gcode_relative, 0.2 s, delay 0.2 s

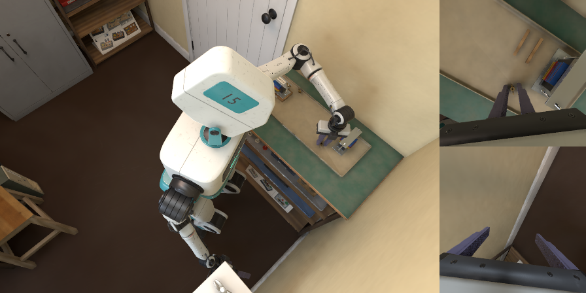R 344 -300 412, 62 14 -77, -78 11 -61, 128. L 449 366 820, 0 0 -100, 96 30 0, 24. Base. Camera 257 -356 2038, -18 37 -91, 90 44 0

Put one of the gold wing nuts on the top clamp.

T2 G91 G1 X0.0 Y0.0 Z0.0 A0.0 B0.0 C0.0 S7.2
